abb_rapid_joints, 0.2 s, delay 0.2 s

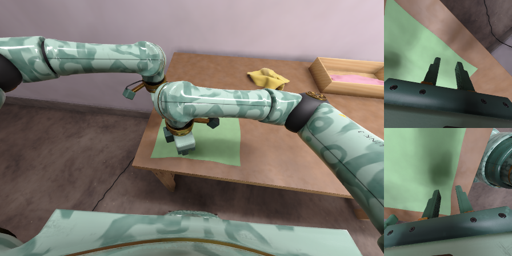R joints 81 5 -84 107 116 -125 34, 360 44 66, -1 -1 -100, -94 -34 1, 32. L joints 102 32 -103 99 117 -93 28, 502 137 67, -1 0 -100, 92 39 -1, 32. Torso joints 261. Base. Camera 168 4 482, 54 3 -84, 6 -100 0
T_ROB_R: MoveAbsJ [80.5,4.9,-83.7,107.4,116.3,-125.2,34.0], vmax, fine, tool0;
T_ROB_R: g_MoveTo 32.4;
T_ROB_L: MoveAbsJ [101.8,32.3,-102.7,99.3,117.2,-93.4,28.2], vmax, fine, tool0;
T_ROB_L: g_MoveTo 32.3;
Set_torso [261.1];
Set_base [0.0,0.0,0.0];

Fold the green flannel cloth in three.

T_ROB_R: MoveAbsJ [81.5,-4.6,-86.2,95.4,112.4,-120.1,46.4], vmax, fine, tool0;
T_ROB_L: MoveAbsJ [97.8,29.3,-98.8,88.9,116.6,-95.8,5.1], vmax, fine, tool0;
